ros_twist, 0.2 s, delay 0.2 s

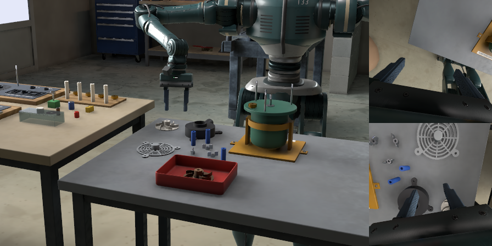R 369 -345 115, 15 2 -99, 9 -100 0, 56. L 299 373 310, 0 0 -100, 0 -100 0, 110. Base. Camera 2080 114 599, -93 -23 -29, -24 97 0

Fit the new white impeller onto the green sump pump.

right_twist: {linear: {x: -0.199, y: -0.099, z: -0.072}, angular: {x: -0.01, y: 0.26, z: 0.00}}
right_gripper: {position: 0.056}
left_twist: {linear: {x: 0.000, y: 0.000, z: 0.000}, angular: {x: 0.00, y: 0.00, z: 0.00}}
left_gripper: {position: 0.110}
cmd_vel: {linear: {x: 0.000, y: 0.000}, angular: {z: 0.00}}
